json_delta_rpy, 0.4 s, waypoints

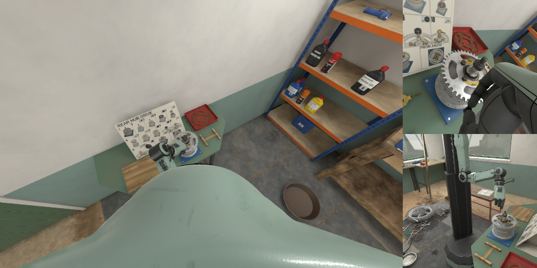R 468 130 168, -7 7 -100, 80 -60 -10, 1, tips 22 42 129, 24 69 131, 8 54 75, -14 52 67. Base. Head -3 58. Camera 98 -4 992, 53 -3 -85, -5 -100 0

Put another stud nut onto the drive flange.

{"arm": {"position": {"x": 36.1, "y": -72.1, "z": 10.0}, "rotation": {"roll": -0.6, "pitch": -0.1, "yaw": 2.6}, "grip": 0.00, "thumb": {"thumb_x": -0.1, "thumb_y": 7.0, "thumb_z": -3.3}, "index": {"index_x": 1.0, "index_y": -6.2, "index_z": -3.4}, "middle": {"middle_x": 0.0, "middle_y": -0.8, "middle_z": 0.6}, "ring": {"ring_x": 0.0, "ring_y": -0.8, "ring_z": 0.3}}, "base": {"forward": 0.0, "left": 0.0, "turn_left": 0.1}}
